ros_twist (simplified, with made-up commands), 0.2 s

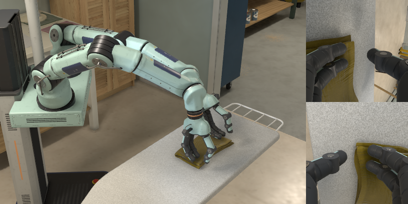R 671 -531 929, 14 -13 -98, -69 70 -19, 34, tips 0 -29 177, 15 28 178, -15 28 178. L 795 -371 940, 51 -51 -70, 49 -49 72, 34, tips 0 29 176, 15 -28 178, -15 -28 178. Camera 419 -1880 1950, 4 87 -49, 100 -5 0

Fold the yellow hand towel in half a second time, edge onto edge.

right_twist: {linear: {x: 0.009, y: -0.010, z: 0.001}, angular: {x: -0.04, y: 0.02, z: 0.00}}
right_gripper: {position: 0.034}
right_thumb: {thumb_x: 0.000, thumb_y: 0.000, thumb_z: 0.000}
right_index: {index_x: 0.000, index_y: 0.000, index_z: 0.000}
right_middle: {middle_x: 0.000, middle_y: 0.000, middle_z: 0.000}
left_twist: {linear: {x: 0.009, y: -0.011, z: 0.013}, angular: {x: -0.03, y: -0.01, z: 0.00}}
left_gripper: {position: 0.034}
left_thumb: {thumb_x: 0.000, thumb_y: 0.000, thumb_z: 0.000}
left_index: {index_x: 0.000, index_y: 0.000, index_z: 0.000}
left_middle: {middle_x: 0.000, middle_y: 0.000, middle_z: 0.000}
